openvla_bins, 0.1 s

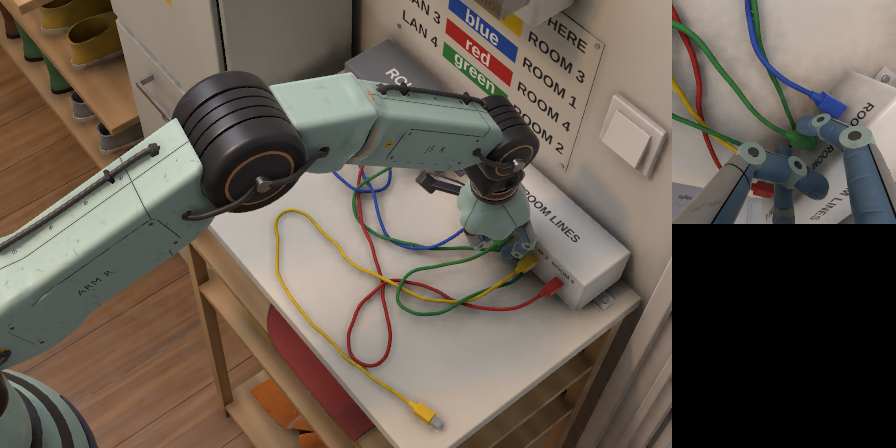R 211 29 1336, 11 51 85, 79 -57 24, 33, tips 0 28 102, 20 11 146, -20 11 147. Base. Camera 1149, 0 -58 -82

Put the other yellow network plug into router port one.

122 129 118 128 129 129 59 128 128 128 128 128 128 128 128 128 128 128 128
